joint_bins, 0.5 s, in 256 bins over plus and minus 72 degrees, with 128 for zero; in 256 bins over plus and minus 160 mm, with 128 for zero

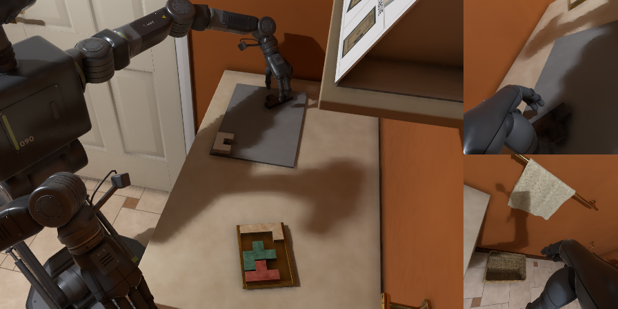R joints 90 29 -64 85 -124 91 -132, 597 -138 258, 0 0 -100, 100 0 0, 96, tips 15 -12 123, 21 106 124, 4 106 125, -13 107 122, -28 104 102. L joints 82 96 -106 45 151 -64 -86, 257 759 52, 3 -1 -100, -97 26 -3, 66, tips 15 -6 125, 24 -87 126, 6 -88 126, -10 -40 66, -21 -39 59. Torso joints 293. Base. Camera 984 -307 970, -48 54 -69, 75 66 0

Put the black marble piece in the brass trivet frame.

128 128 128 128 128 128 128 255 128 128 128 128 128 128 128 128 128 128 128 128 128 128 128 125 124 118 124 142 131 120 177 128 128 128 128 128 128 128 128 128 128 128 128 128 128 128 128 128 128 128
